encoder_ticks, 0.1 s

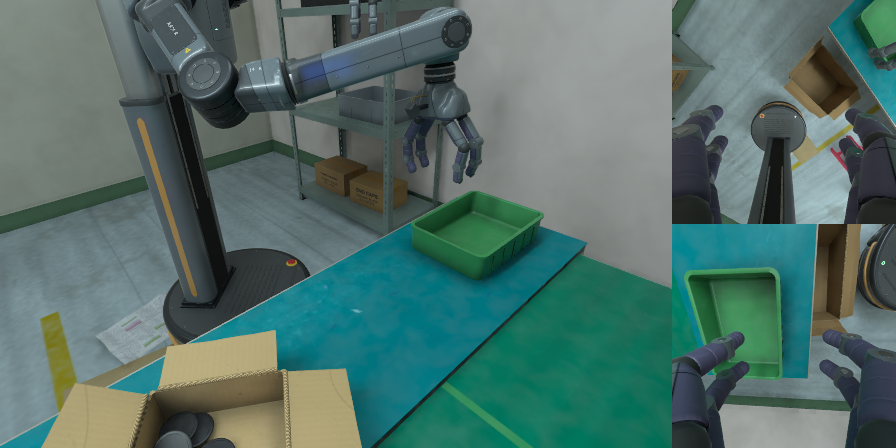R joints 39 42 -23 76 -135 99 52, 700 -371 150, 7 -4 -100, -70 71 -8, 99, tips 22 -59 176, 22 59 176, -22 59 176, -22 -59 176. L joints 104 25 -88 91 -78 97 -23, 534 -43 409, 0 0 -100, 0 -100 0, 151, tips 22 88 176, 22 -88 176, -22 -88 176, -22 88 176. Torso joints 686. Camera 563 -1158 467, -11 86 -50, 99 9 -6
2494,2522,1784,2916,509,3174,2641,99,22,-59,176,22,59,176,-22,59,176,-22,-59,176,3227,2336,1044,3082,1165,3155,1782,151,22,88,176,22,-88,176,-22,-88,176,-22,88,176,686

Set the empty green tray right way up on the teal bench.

2497,2533,1784,2957,528,3210,2667,100,22,-60,176,22,60,176,-22,60,176,-22,-60,176,3227,2336,1044,3081,1164,3154,1782,151,22,88,176,22,-88,176,-22,-88,176,-22,88,176,687
